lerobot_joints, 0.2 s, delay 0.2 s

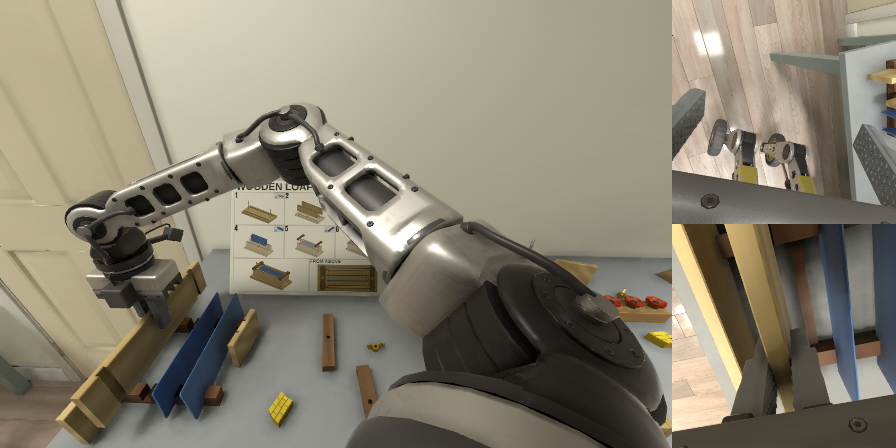R joints 110 23 -124 78 -65 70 102, 526 -146 963, 0 0 -100, -85 -53 0, 11. L joints 145 72 -120 114 -67 85 -129, 398 288 1149, 28 -22 -93, 13 -96 26, 110. Torso joints 424. Base. Head -56 29. Camera 91 -75 1324, 49 -73 -48, -83 -56 0
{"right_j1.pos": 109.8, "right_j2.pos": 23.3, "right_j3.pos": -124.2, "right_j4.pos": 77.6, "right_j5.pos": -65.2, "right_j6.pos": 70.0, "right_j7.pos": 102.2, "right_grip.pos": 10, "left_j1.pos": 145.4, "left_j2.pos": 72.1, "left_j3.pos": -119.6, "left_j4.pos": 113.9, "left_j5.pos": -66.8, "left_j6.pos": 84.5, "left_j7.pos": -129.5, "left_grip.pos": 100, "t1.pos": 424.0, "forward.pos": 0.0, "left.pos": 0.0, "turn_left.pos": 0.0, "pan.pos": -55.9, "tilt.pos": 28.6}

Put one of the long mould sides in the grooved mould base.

{"right_j1.pos": 119.1, "right_j2.pos": 34.6, "right_j3.pos": -123.4, "right_j4.pos": 91.4, "right_j5.pos": -66.0, "right_j6.pos": 74.9, "right_j7.pos": 97.8, "right_grip.pos": 0, "left_j1.pos": 145.4, "left_j2.pos": 72.1, "left_j3.pos": -119.6, "left_j4.pos": 114.0, "left_j5.pos": -66.8, "left_j6.pos": 84.5, "left_j7.pos": -129.4, "left_grip.pos": 100, "t1.pos": 423.9, "forward.pos": -0.1, "left.pos": 0.0, "turn_left.pos": 0.0, "pan.pos": -55.9, "tilt.pos": 28.6}
